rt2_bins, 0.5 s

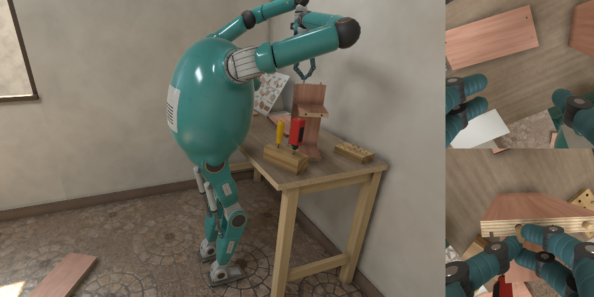R 381 -104 1117, 11 0 -99, 86 -50 10, 0, tips 0 -6 145, 12 9 146, -12 2 144. L 464 79 1210, 2 0 -100, -54 -84 -1, 57, tips 0 38 145, 12 -37 146, -12 -37 146. Base. Camera -465 -1136 1325, 36 84 -41, 92 -39 1

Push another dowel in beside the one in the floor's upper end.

0 128 127 125 126 129 128 255 128 128 128 128 128 128 128 128 128 128 128 128 128 128 128 137 128 128 128 128 128 128 128 128 128 128 128 128
